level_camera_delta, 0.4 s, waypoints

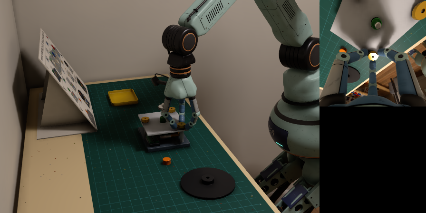R 46 545 1139, 0 100 1, 91 -1 41, 28, tips 0 -22 146, 19 11 146, -19 11 146. Base. Camera 621, -1 40 92, 100 3 0

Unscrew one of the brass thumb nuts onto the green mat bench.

R500499500501598501501t500499500i501501500m500500500
